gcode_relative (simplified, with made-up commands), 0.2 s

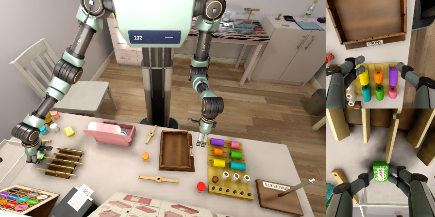R 455 -616 21, -1 -31 -95, 100 -3 0, 25, tips 0 -21 145, 12 22 146, -12 22 146. L 407 230 126, 0 0 -100, -97 26 0, 66, tips 0 42 146, 12 -41 146, -12 -41 146. Base. Camera 836 29 817, -67 1 -74, 1 100 1

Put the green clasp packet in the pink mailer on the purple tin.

T1 G91 G1 X-0.4 Y-0.4 Z1.4 A0.0 B0.0 C0.0 S10.5
T2 G91 G1 X0.0 Y0.0 Z0.0 A0.0 B0.0 C0.0 S66.4
